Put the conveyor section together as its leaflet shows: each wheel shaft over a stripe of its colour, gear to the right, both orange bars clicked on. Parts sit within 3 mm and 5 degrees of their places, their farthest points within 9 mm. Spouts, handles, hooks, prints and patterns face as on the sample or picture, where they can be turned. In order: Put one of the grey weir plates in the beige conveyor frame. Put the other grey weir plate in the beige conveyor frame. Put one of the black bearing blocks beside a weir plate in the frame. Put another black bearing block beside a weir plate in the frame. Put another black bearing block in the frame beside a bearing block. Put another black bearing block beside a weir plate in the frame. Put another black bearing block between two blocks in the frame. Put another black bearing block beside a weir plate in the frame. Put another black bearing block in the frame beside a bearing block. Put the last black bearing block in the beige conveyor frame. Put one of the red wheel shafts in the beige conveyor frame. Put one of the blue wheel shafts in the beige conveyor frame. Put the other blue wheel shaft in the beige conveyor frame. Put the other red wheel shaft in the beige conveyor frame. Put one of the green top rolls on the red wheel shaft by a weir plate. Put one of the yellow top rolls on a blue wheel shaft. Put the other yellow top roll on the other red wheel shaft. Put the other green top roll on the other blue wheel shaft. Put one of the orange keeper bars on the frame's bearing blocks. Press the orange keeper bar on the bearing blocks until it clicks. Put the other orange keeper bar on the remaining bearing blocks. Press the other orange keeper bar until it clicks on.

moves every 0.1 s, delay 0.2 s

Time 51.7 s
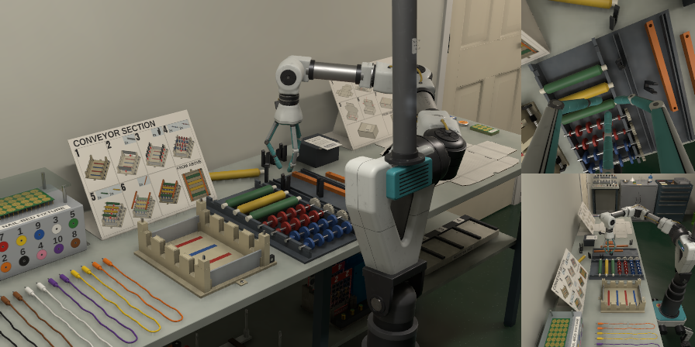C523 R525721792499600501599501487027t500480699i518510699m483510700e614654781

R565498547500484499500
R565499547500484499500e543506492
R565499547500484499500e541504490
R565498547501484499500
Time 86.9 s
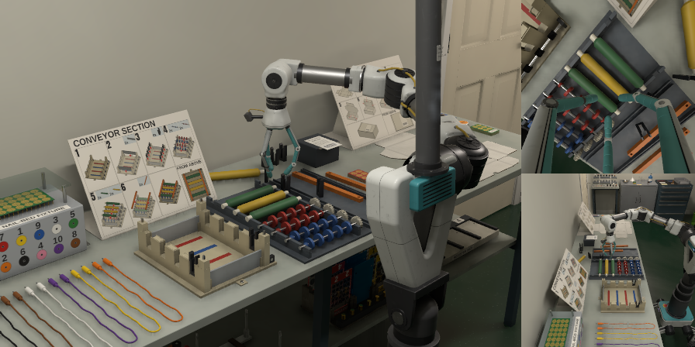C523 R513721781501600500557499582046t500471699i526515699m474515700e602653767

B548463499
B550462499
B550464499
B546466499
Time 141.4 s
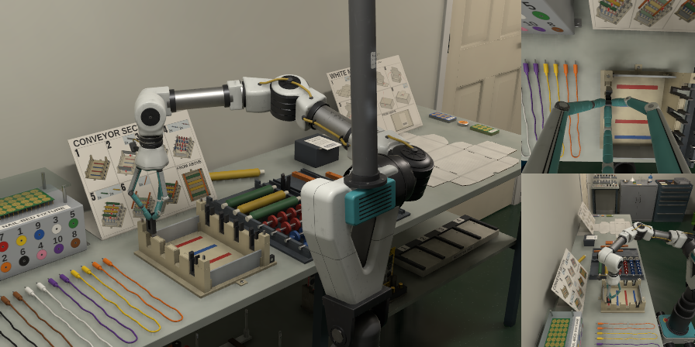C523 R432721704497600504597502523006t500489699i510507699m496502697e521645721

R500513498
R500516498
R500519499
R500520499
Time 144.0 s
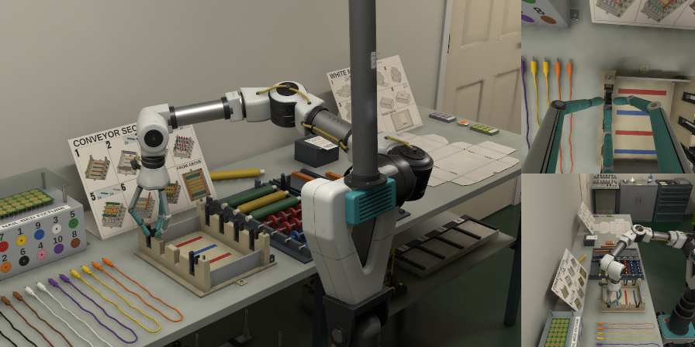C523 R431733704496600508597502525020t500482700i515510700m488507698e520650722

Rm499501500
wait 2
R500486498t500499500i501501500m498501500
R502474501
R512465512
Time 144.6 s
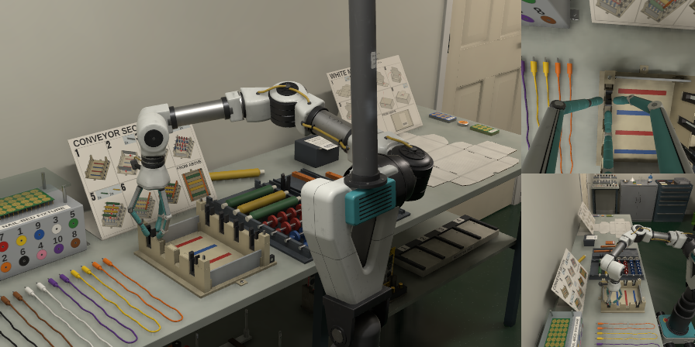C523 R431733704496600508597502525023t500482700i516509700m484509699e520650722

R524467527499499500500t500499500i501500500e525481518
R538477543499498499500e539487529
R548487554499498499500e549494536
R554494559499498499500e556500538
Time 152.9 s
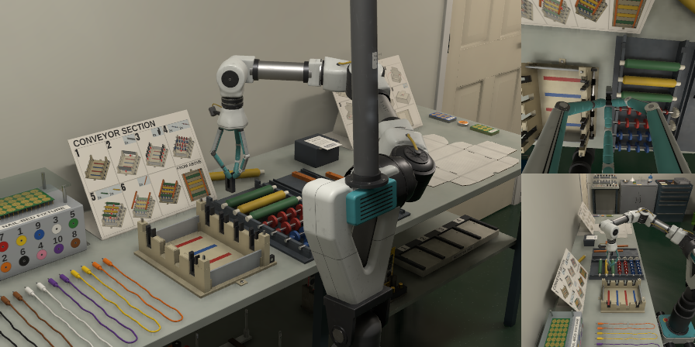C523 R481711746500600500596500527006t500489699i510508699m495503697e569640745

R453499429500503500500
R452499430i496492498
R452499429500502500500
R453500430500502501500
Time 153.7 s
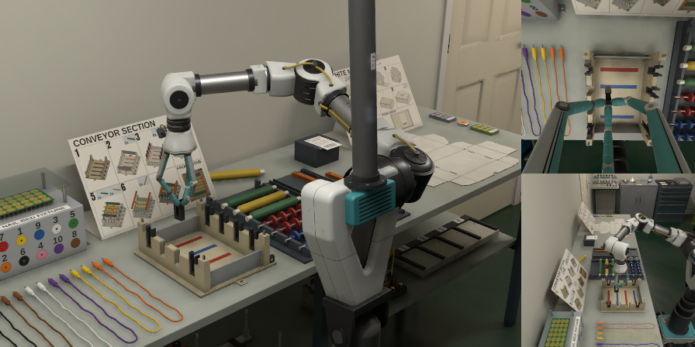C523 R449711702500600501598499521006t500489699i511507700m495503697e533637729

R494522490e492509498
hold
hold
hold
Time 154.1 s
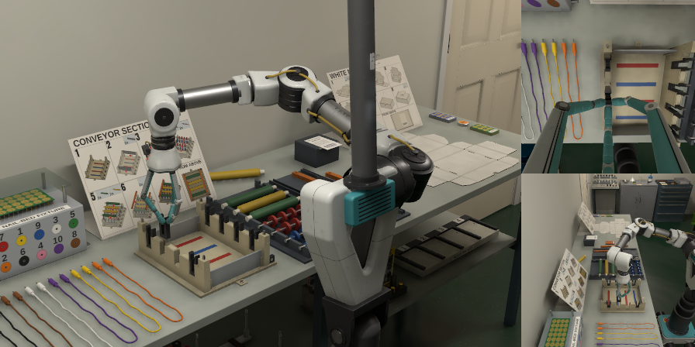C523 R442719692500600501598499520006t500489699i511507700m495503697e525640723

hold
hold
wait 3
R500501498502502501500i494494497
R500503498504504501500
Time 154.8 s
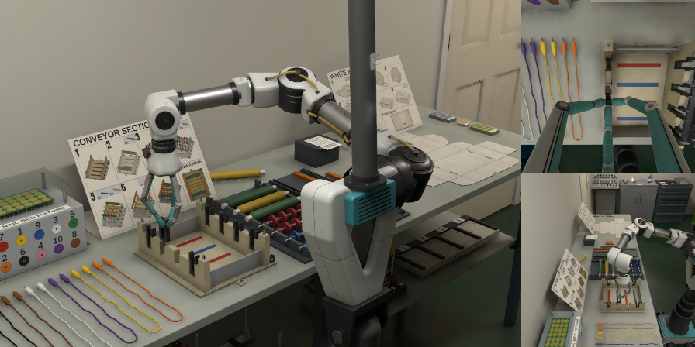C523 R442720691500600500598500520006t500489699i511507700m495503697e525641724

R500506497504504501500
R499508497
R500512498502501500500
R500515499
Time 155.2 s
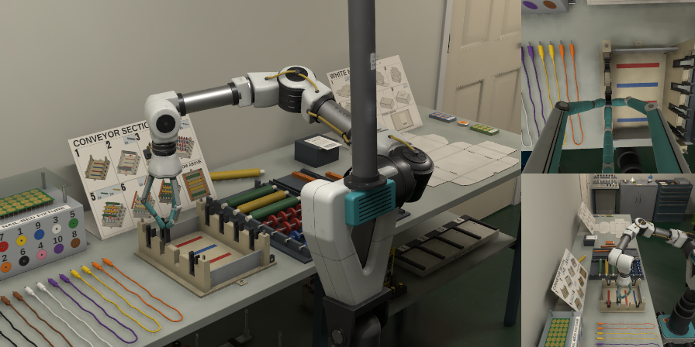C523 R442722692499600504599500517006t500489699i510507699m495503697e525640723

R500519499
R500521499
R500521499
R500518499
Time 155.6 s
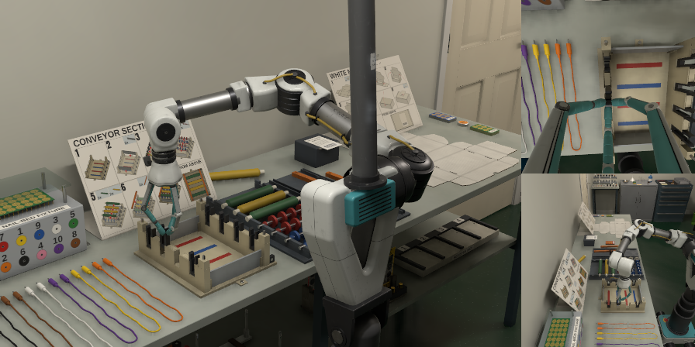C523 R442727692499600505599500516006t500489699i510507699m495503697e524642723

R500511498
R500505498
hold
hold
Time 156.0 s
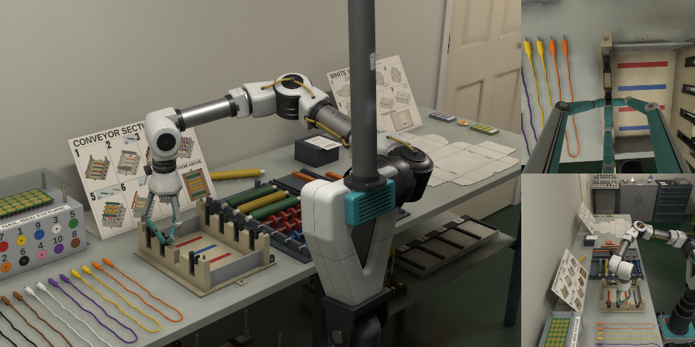C523 R442733692499600505599500516006t500489699i510507699m495503697e523645723

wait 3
R500500499
hold
hold
R500500499t500502499i498497499
Rt500500501i500500501
Rt500499500i501500500m499501500
Rt500498500i501501500m498501500
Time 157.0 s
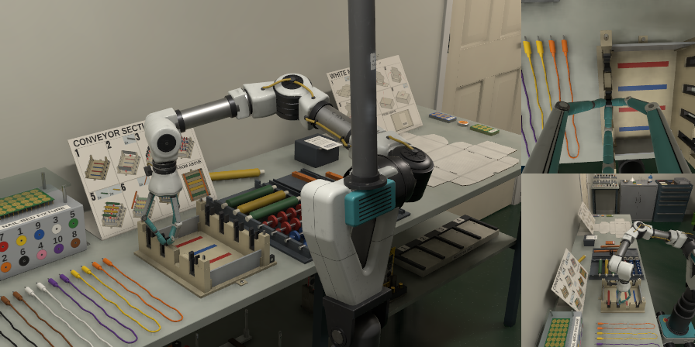C523 R442733692499600505599500516006t500489699i511507699m495503697e523645723

Rt500498499i502501499m497502500
Rt500497500i503501500m497502500
Rt500495500i504502500m493504501
Ri503501500m493504502
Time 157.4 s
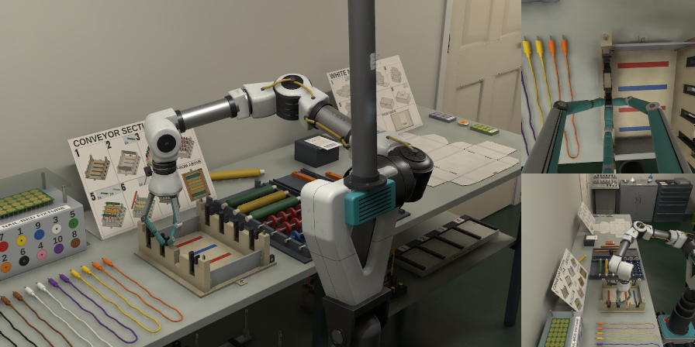C523 R442733692499600505599500516011t500487699i512509699m493504697e523645723

Ri502500500m494503502
hold
Rm498501501
hold
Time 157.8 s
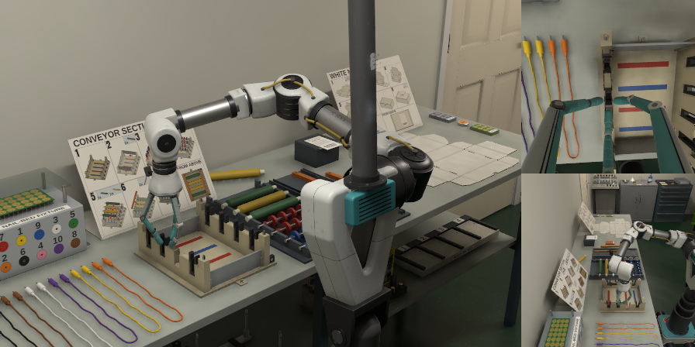C523 R442733692499600505599500516022t500482699i516509699m486508699e523645723

hold
R500487499t500494500i505503500m495503500
R502475500t500489500i509505500m490506500
R510467510500497500500t500490500i509505500
R522467522500493500500t500494500m494503500
R536476537499489500500
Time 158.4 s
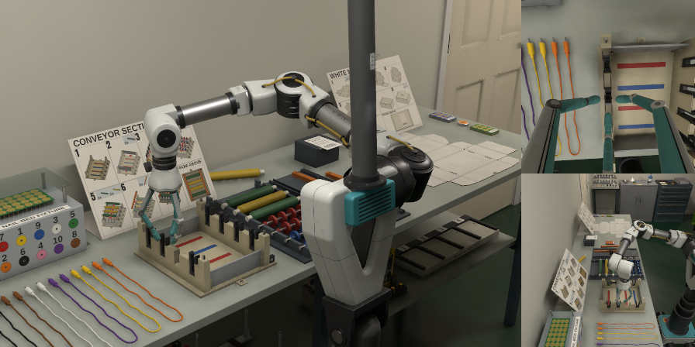C523 R442729692499600505599500516038t500474700i522513700m478513700e523644723

R547486548499485500500
R553494554499483499500e560501538
R555498557500482499500e563503535
R556499557500482499500e564506531
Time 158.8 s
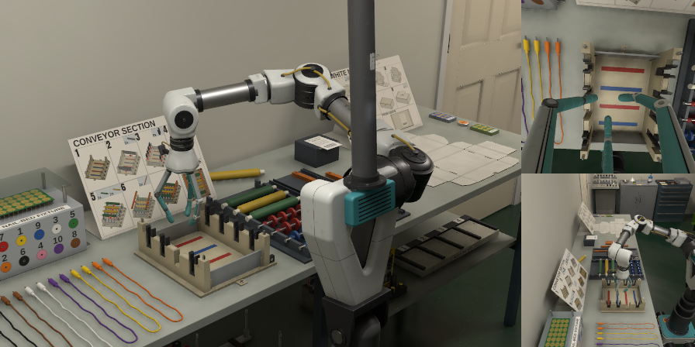C523 R453722704498600504596501529046t500470700i526515700m474515700e536640731

R556500556500482499500e565510528
R556500557499482499500e565510523
R555499557500482499500
R556499557500482499500
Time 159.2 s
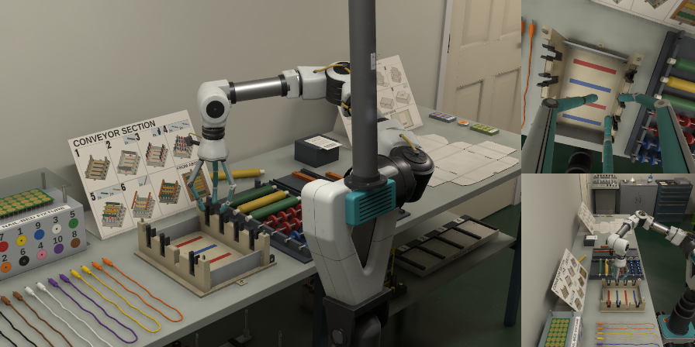C523 R472722723498600503588501548046t500470700i526515700m474515700e557642742

R555499557500482499500
R556499557500482499500
R555499557500482499500
R556499557500483498500e553512501
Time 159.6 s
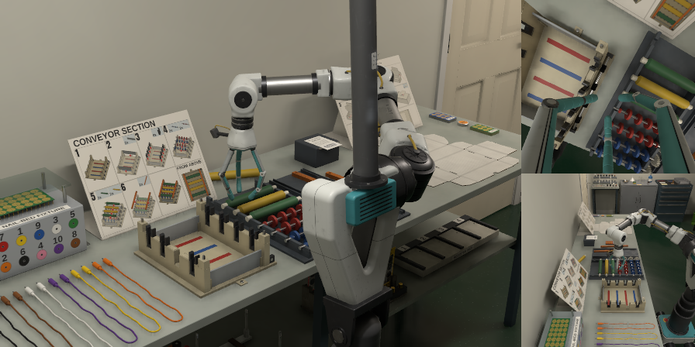C523 R490722742497600502576501565046t500470700i526515700m474515700e579645747

R555499557500483498500e549509498
R555499557500482499500
R555499557500482499500
R555498558500482499500
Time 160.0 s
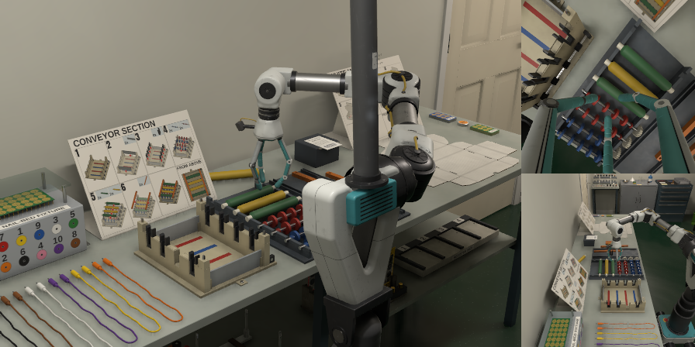C523 R509722761498600501562500578046t500470700i526515700m474515700e597649748

R556498557500482499500
R556499557500482499500e528508494
R556499557501482499500
R556499557501482499500
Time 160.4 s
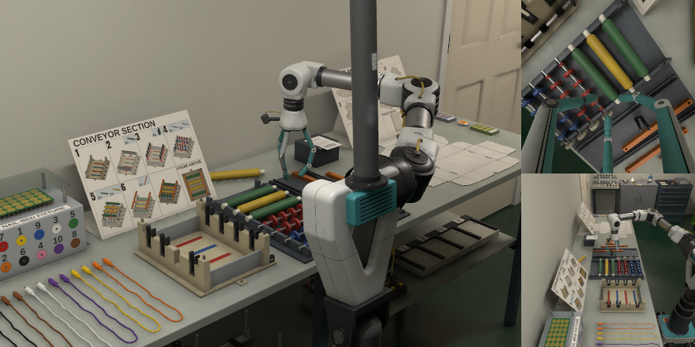C523 R527722780498600500545501589046t500470700i526515700m474515700e610653746

R554501555501483499500
R545511546500485499500
R535523535501488499500
R521531521
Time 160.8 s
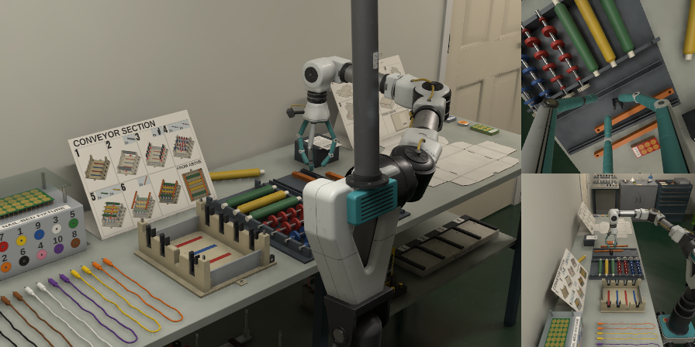C523 R546722799499600500527501596046t500470700i526515700m474515700e617655744

R511532510
R504522503
R501511500
hold
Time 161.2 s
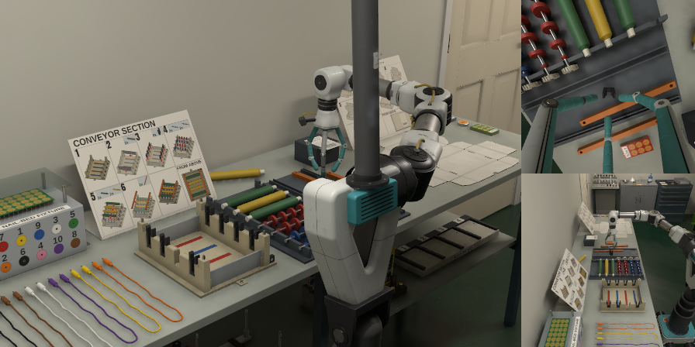C523 R553732806500600500519500598046t500470700i526515700m474515700e618659744

R500500498500500500500
hold
hold
hold
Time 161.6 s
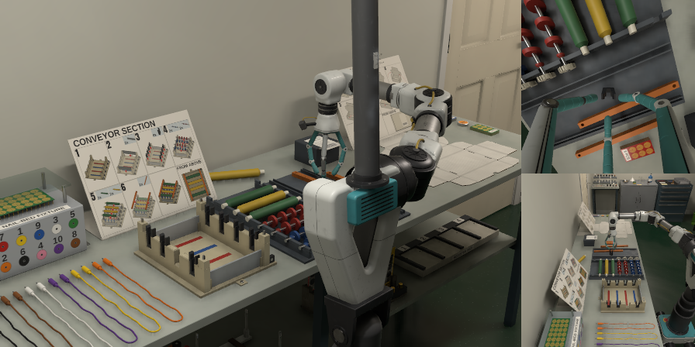C523 R553734807500600500519500598046t500470700i526515700m474515700e619660744

hold
hold
hold
hold
R500497498
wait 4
R499503499
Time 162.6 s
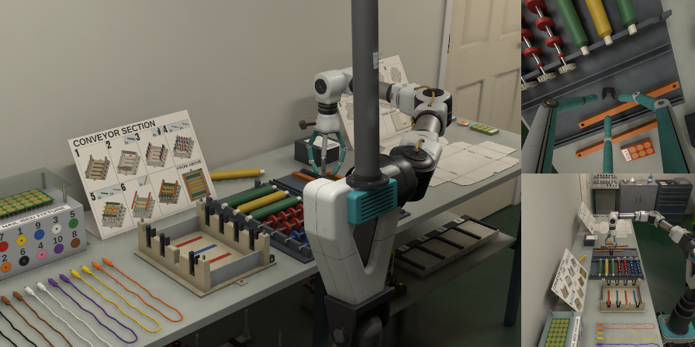C523 R553734806500600500519500598046t500470700i526515700m474515700e619660744

R498508499500501500500
R498511499
R498512498
R499508498
hold
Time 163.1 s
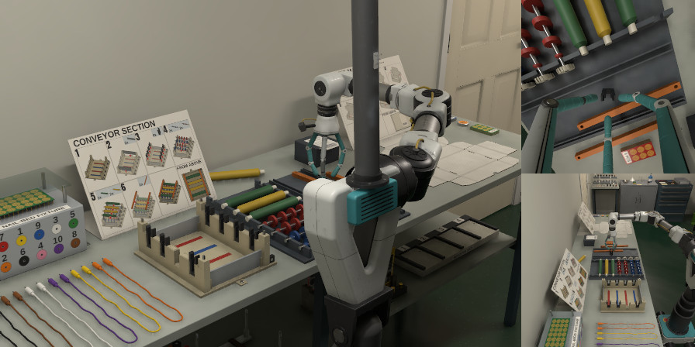C523 R553736807500600500519500598046t500470700i526515700m474515700e618661745

hold
hold
Rt500506500i495497500m505497500
Rt500511500i490494500m510494500
Rt500512500i489494500m511494500
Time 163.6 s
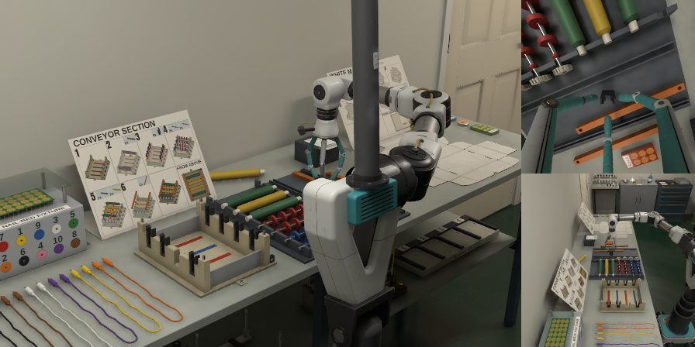C523 R552739807500600500520500598046t500470700i526515700m474515700e618661745

Rt500503499i496498499m504498499
Rt500504498i494495497m504498498
Ri495493497
Rt500508499i493492498m505497499
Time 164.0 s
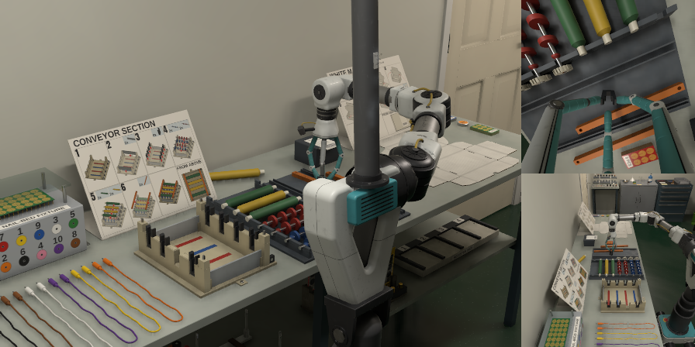C523 R552739807500600500520500598028t500478700i519513700m485509700e618661745

Ri494492498m504498499
hold
hold
hold
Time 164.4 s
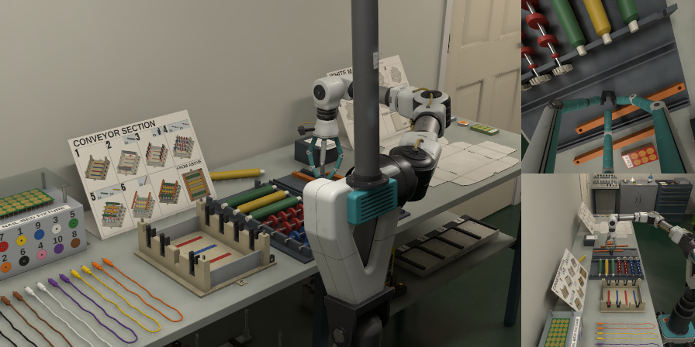C523 R552739807500600500520500598024t500479700i518513700m489507698e618661745

hold
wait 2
R500485498e498492500
R500469498e497488500
R499447498
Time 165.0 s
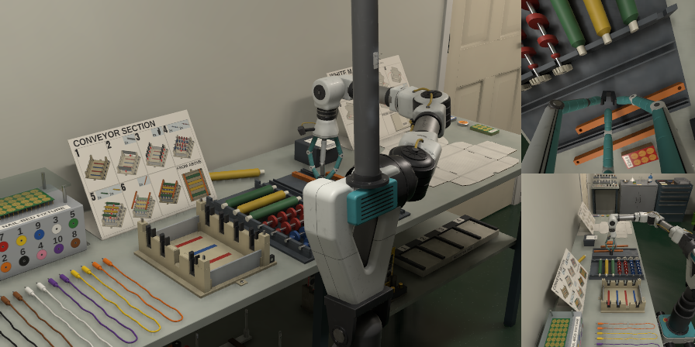C523 R552739807500600500520500598024t500479700i518513700m490506697e618661745

R498434494i494490498
R489432483500499499500
R477441469500498499500
R464460454500496499500
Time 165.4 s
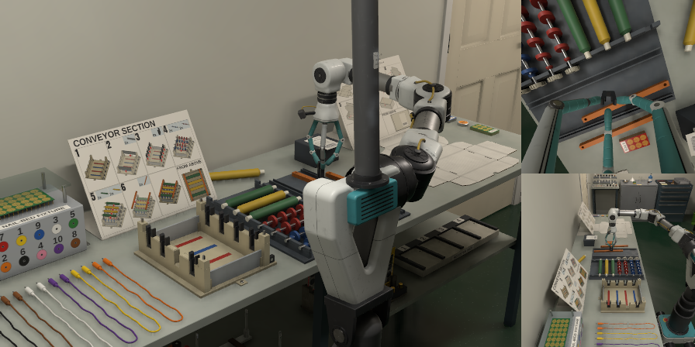C523 R552723806499600500520500598024t500479700i519513700m490506697e618656744

R455479443500495500500e490489501
R451492436500494500500
R449497433500494500500
R447498432500494500500
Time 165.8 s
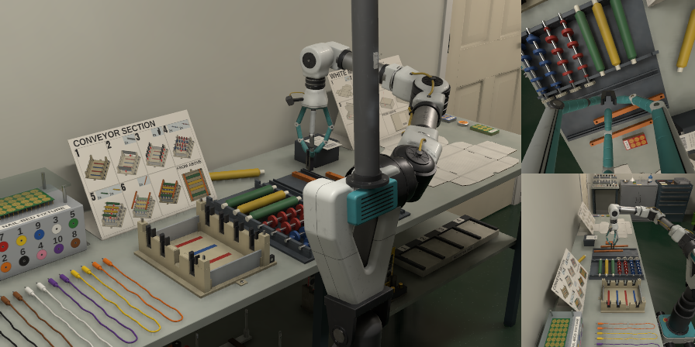C523 R540710792500600500515500599024t500479700i519512700m490506697e615651744

R447499432499494500500
R447499432499494500500e469492505
R448499432499494500500e464489504
R448499432499494500500
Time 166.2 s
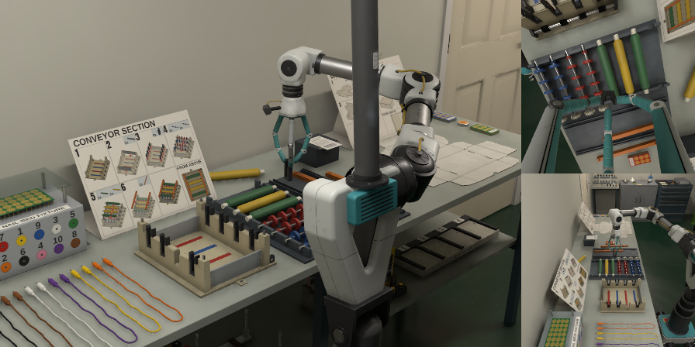C523 R523710771500600501508499600024t500479700i519512700m490506697e609649746

R448498432499494501500
R448499433500494501500
R448499433500493501500e450489498
R448499432500493500500
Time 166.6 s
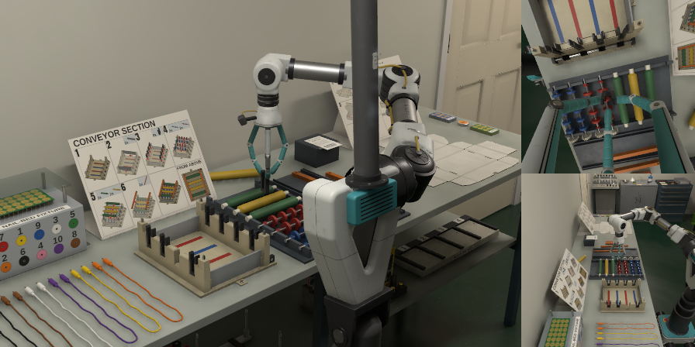C523 R505710749501600500502500600024t500479700i519512700m490506697e595645747

R448499432499494500500
R447499432499494500500
R448499433499494501500e439492485
R448499433500494501500
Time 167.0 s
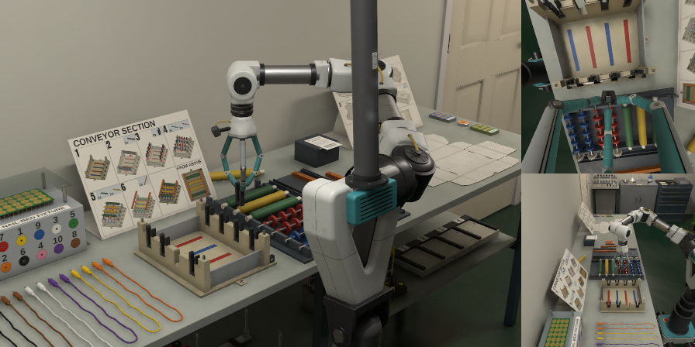C523 R488710728501600500494500600024t500479700i519512700m490506697e576641746

R448499432500494501500
R448499432500494500500
R448500433500494501500
R452505438500494501500e443501468
